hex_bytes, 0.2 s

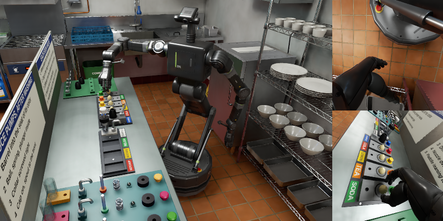R -382 724 1543, 0 100 1, -16 1 -99, 37, tips 15 22 124, 24 74 125, 6 74 125, -10 40 66, -21 39 59. L 564 1276 1731, 37 68 63, 35 -73 59, 96, tips 15 12 123, 21 -106 124, 4 -106 125, -13 -107 122, -28 -104 102. Base. Camera 1705, 1 50 87, 100 -2 0

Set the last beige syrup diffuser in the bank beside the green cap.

80E80489B80080080098180080080080080080080080080080D80080A7F280080A800800800800800800000800800800800800800800800800800800800800800800800800800
